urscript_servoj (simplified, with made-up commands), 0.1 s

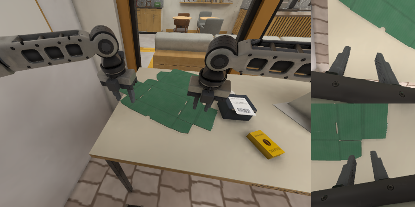R joints 99 37 -95 109 85 -88 86, 445 -132 141, 18 -7 -98, -24 -97 3, 29. L joints 98 43 -92 105 91 -85 53, 457 153 151, 13 -5 -99, -17 -99 3, 49. Torso joints 345. Base. Head 5 43. Camera 122 7 444, 73 6 -68, 9 -100 0
right: servoj([1.7228, 0.6393, -1.6639, 1.8997, 1.4896, -1.5430, 1.5006])
right: rq_move(187)
left: servoj([1.7054, 0.7454, -1.6121, 1.8381, 1.5900, -1.4921, 0.9262])
left: rq_move(140)
set_torso([0.345])
set_base([0.000, 0.000, 0.0000])
set_head([0.0874, 0.7487])

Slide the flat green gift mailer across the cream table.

right: servoj([1.6890, 0.5149, -1.7088, 1.7335, 1.3636, -1.4943, 1.5815])
right: rq_move(213)
left: servoj([1.6665, 0.6678, -1.6254, 1.6597, 1.5223, -1.3968, 0.7481])
left: rq_move(159)
set_base([0.000, 0.000, 0.0005])
set_head([0.0860, 0.7479])
